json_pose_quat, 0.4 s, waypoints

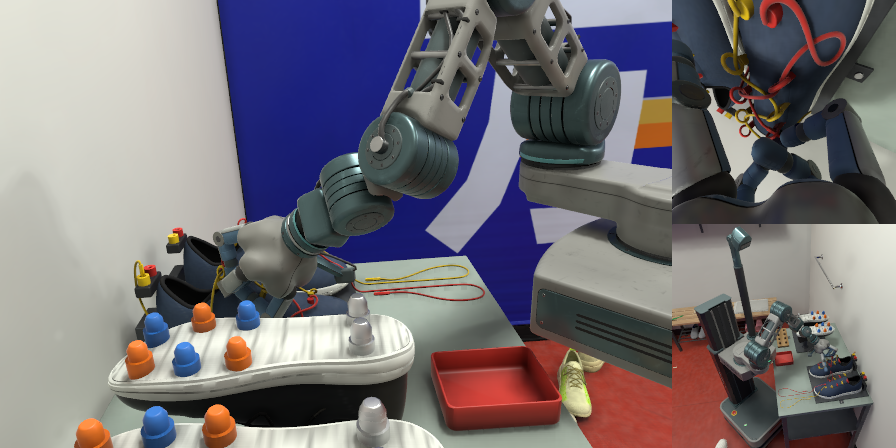R 473 411 109, 75 26 -61, -27 96 8, 84, tips 0 -126 136, 8 0 129, 0 -24 98, -8 0 130. Base. Camera -122 708 433, 72 -60 -34, -66 -75 -7
{"arm": {"position": [0.473, 0.411, 0.109], "rotation": [0.433, -0.104, 0.890, 0.094], "gripper": 0.084, "thumb": [0.000, -0.126, 0.136], "index": [0.008, 0.000, 0.129], "middle": [0.000, -0.024, 0.098], "ring": [-0.008, 0.000, 0.130]}, "base": [0.000, 0.000, 0.000]}

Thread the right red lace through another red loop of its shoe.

{"arm": {"position": [0.461, 0.426, 0.123], "rotation": [0.430, -0.103, 0.892, 0.097], "index": [0.001, 0.000, 0.124], "middle": [0.000, -0.024, 0.099], "ring": [-0.001, 0.000, 0.123]}}
